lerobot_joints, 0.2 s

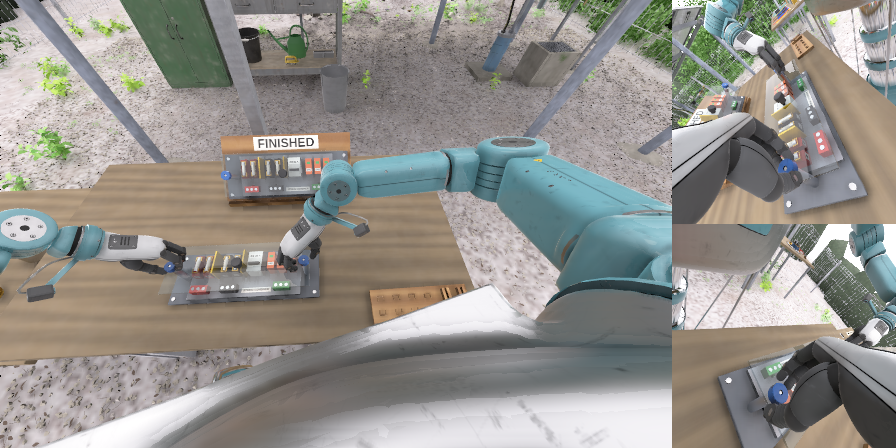R joints 68 32 -89 106 86 -52 -36, 345 -16 89, 0 0 -100, -23 97 0, 33, tips 15 23 124, 21 74 126, 4 70 125. L joints 56 62 -68 92 108 -62 -71, 424 291 88, 0 1 -100, -7 100 1, 15, tips 18 -33 123, 21 -63 124, 4 -62 125. Torso joints 384. Base. Head -18 57. Camera 110 -21 587, 52 -17 -84, -31 -95 0
{"right_j1.pos": 68.2, "right_j2.pos": 31.7, "right_j3.pos": -89.3, "right_j4.pos": 106.0, "right_j5.pos": 86.1, "right_j6.pos": -51.9, "right_j7.pos": -35.8, "right_grip.pos": 35, "right_thumb_x.pos": 14.8, "right_thumb_y.pos": 23.4, "right_thumb_z.pos": 124.0, "right_index_x.pos": 20.8, "right_index_y.pos": 73.7, "right_index_z.pos": 125.6, "right_middle_x.pos": 4.4, "right_middle_y.pos": 69.7, "right_middle_z.pos": 125.4, "left_j1.pos": 55.5, "left_j2.pos": 62.4, "left_j3.pos": -67.8, "left_j4.pos": 91.5, "left_j5.pos": 107.6, "left_j6.pos": -61.8, "left_j7.pos": -70.9, "left_grip.pos": 15, "left_thumb_x.pos": 18.2, "left_thumb_y.pos": -33.1, "left_thumb_z.pos": 123.2, "left_index_x.pos": 21.4, "left_index_y.pos": -62.8, "left_index_z.pos": 124.2, "left_middle_x.pos": 3.7, "left_middle_y.pos": -62.4, "left_middle_z.pos": 124.5, "t1.pos": 384.0, "forward.pos": 0.0, "left.pos": 0.0, "turn_left.pos": 0.0, "pan.pos": -17.9, "tilt.pos": 56.9}

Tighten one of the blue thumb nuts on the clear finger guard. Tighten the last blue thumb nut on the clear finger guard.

{"right_j1.pos": 68.1, "right_j2.pos": 31.7, "right_j3.pos": -89.3, "right_j4.pos": 105.8, "right_j5.pos": 86.2, "right_j6.pos": -51.9, "right_j7.pos": -36.0, "right_grip.pos": 33, "right_thumb_x.pos": 15.0, "right_thumb_y.pos": 23.3, "right_thumb_z.pos": 124.0, "right_index_x.pos": 20.7, "right_index_y.pos": 69.8, "right_index_z.pos": 125.6, "right_middle_x.pos": 4.5, "right_middle_y.pos": 69.9, "right_middle_z.pos": 125.4, "left_j1.pos": 55.7, "left_j2.pos": 62.0, "left_j3.pos": -67.7, "left_j4.pos": 91.1, "left_j5.pos": 107.6, "left_j6.pos": -62.1, "left_j7.pos": -71.3, "left_grip.pos": 0, "left_thumb_x.pos": 12.2, "left_thumb_y.pos": -44.1, "left_thumb_z.pos": 119.1, "left_index_x.pos": 20.4, "left_index_y.pos": -54.8, "left_index_z.pos": 122.2, "left_middle_x.pos": 4.7, "left_middle_y.pos": -59.4, "left_middle_z.pos": 123.5, "t1.pos": 383.9, "forward.pos": 0.2, "left.pos": -0.1, "turn_left.pos": 0.0, "pan.pos": -17.9, "tilt.pos": 56.9}
